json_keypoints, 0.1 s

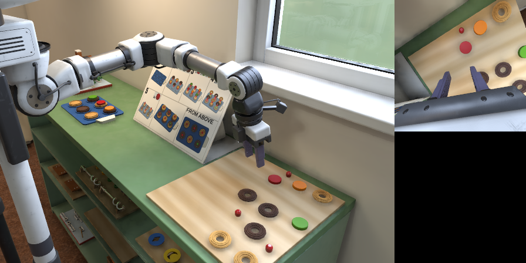R 601 -430 88, 20 -9 -98, -45 -89 -1, 46. Camera -80 -787 560, 69 56 -46, 63 -77 0
{"arm": {"points": [577.6, -419.1, 205.4, 616.2, -400.6, 88.4, 586.6, -459.9, 88.1]}}

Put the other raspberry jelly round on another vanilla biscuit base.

{"arm": {"points": [602.7, -455.4, 190.5, 644.9, -440.7, 74.3, 612.3, -498.5, 74.1]}}
